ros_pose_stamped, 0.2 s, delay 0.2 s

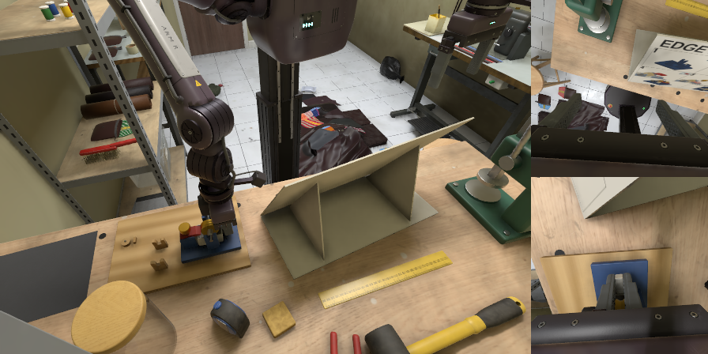R 415 -423 933, 0 0 -100, 98 -20 0, 11. L 463 129 1185, 0 0 -100, 0 -100 0, 110. Base. Camera 799 -479 1466, -65 28 -71, 44 89 -6
right_pose: {position: {x: 0.4145, y: -0.4231, z: 0.9326}, orientation: {x: -0.775, y: -0.632, z: 0.001, w: 0.002}}
right_gripper: {position: 0.0109}
left_pose: {position: {x: 0.4627, y: 0.1287, z: 1.1846}, orientation: {x: -1.000, y: 0.000, z: 0.001, w: 0.001}}
left_gripper: {position: 0.1100}
base: {forward: 0.0000, left: 0.0000, turn_left: 0.000}

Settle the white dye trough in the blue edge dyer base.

right_pose: {position: {x: 0.4170, y: -0.4188, z: 0.9328}, orientation: {x: -0.780, y: -0.626, z: -0.004, w: 0.006}}
right_gripper: {position: 0.0000}
left_pose: {position: {x: 0.4629, y: 0.1288, z: 1.1845}, orientation: {x: -1.000, y: 0.000, z: 0.001, w: 0.001}}
base: {forward: -0.0001, left: 0.0002, turn_left: 0.000}
